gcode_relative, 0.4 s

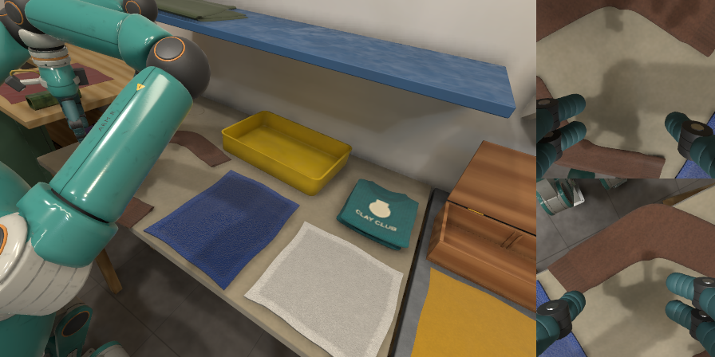R 320 80 999, 1 0 -100, 38 92 0, 60, tips 0 -39 145, 12 38 146, -12 38 146. L 529 81 993, 0 -1 -100, 25 -97 0, 59, tips 0 39 146, 12 -38 147, -12 -38 147. Base. Camera 83 -554 1342, 68 38 -62, 55 -83 10

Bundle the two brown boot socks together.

T1 G91 G1 X0.0 Y0.0 Z0.0 A0.0 B0.0 C0.0 S60.4
T2 G91 G1 X0.0 Y0.0 Z0.0 A0.0 B0.0 C0.0 S59.8
M100 (base) 7.4 40.3 0.1
